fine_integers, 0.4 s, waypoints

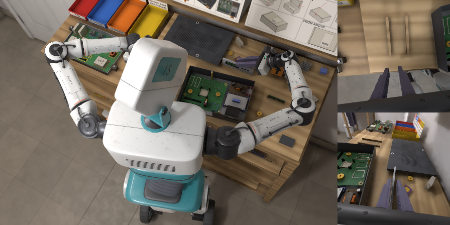R 576 -264 71, 26 78 -57, 95 -31 0, 15. L 421 169 107, -1 0 -100, -25 -97 0, 26. Base. Camera -377 -226 1448, 42 17 -89, 17 -98 -10
57635,-26385,7127,-19359,-14032,-10065,1517,42113,16949,10718,31153,-3998,-84,2584,0,0,0

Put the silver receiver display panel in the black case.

57959,-25472,5747,-19379,-14029,-10071,1517,42086,16953,10699,31152,-3998,-83,2584,-2,-1,0
